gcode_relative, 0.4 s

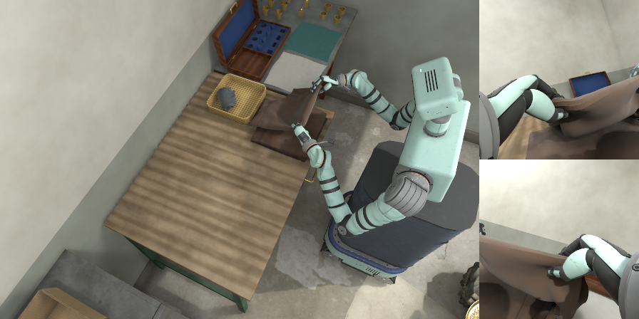R 533 -216 924, 52 64 -56, 74 0 68, 3, tips 13 27 105, 18 43 106, 3 42 106. L 532 -9 925, 48 -70 -52, -74 0 -68, 2, tips 9 -26 104, 18 -40 105, 3 -42 107. Base. Camera 309 858 2148, 26 -43 -86, -89 -44 -5

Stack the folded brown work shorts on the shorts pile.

T1 G91 G1 X-8.4 Y11.4 Z-5.0 A-0.1 B-1.2 C-0.2 S0.0
T2 G91 G1 X-8.5 Y11.0 Z-4.6 A0.2 B-1.0 C-0.4 S0.0
